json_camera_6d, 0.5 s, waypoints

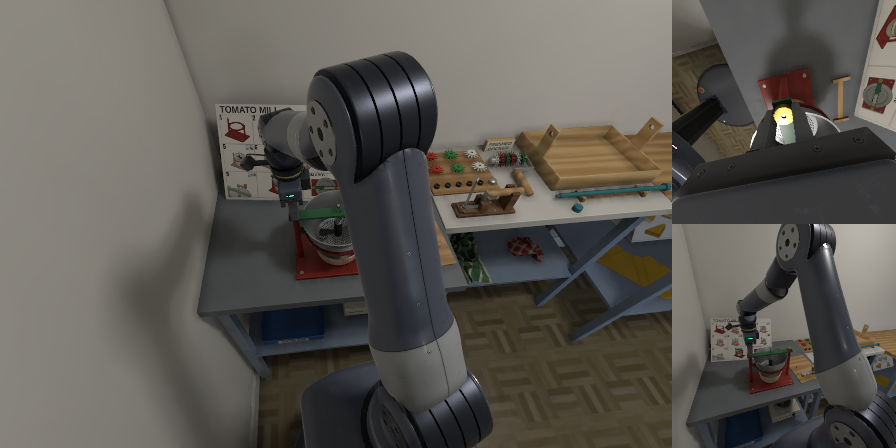R -100 -33 758, 1 63 78, -16 -77 62, 24. Base. Head -12 51. Camera 777, 0 -63 -78
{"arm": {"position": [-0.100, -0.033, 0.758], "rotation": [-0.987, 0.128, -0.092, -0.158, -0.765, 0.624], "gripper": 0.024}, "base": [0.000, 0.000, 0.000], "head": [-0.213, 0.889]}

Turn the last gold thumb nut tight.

{"arm": {"position": [-0.101, -0.033, 0.759], "rotation": [-0.686, -0.562, 0.463, 0.728, -0.537, 0.426], "gripper": 0.039}, "base": [0.001, 0.001, 0.000], "head": [-0.211, 0.889]}
